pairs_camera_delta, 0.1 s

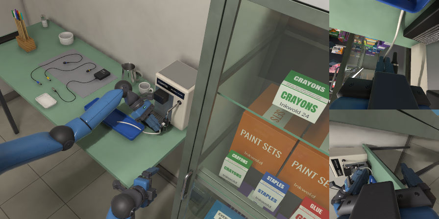R -42 279 1095, 39 -9 92, -9 99 14, 94. L -33 78 1265, 64 74 21, 49 -60 62, 6. Camera 1047, 7 -71 -70

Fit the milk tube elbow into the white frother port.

R: position x=+0 y=+0 z=+0 | L: position x=+3 y=-3 z=+2 rotation rx=+0.0 ry=+0.0 rz=-0.2 grip=-6
